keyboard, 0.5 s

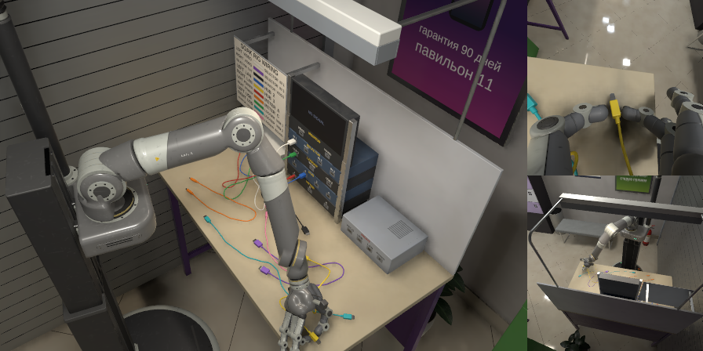R 144 1330 697, 24 83 -50, -81 -12 -57, 19, tips 0 -23 157, 30 95 176, 0 19 161, -30 95 176. Camera 1338, 0 69 73, 100 0 0

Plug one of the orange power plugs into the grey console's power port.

> r21 thumb 0 1 0 index 0 22 -13 middle 0 1 0 ring 0 21 -12
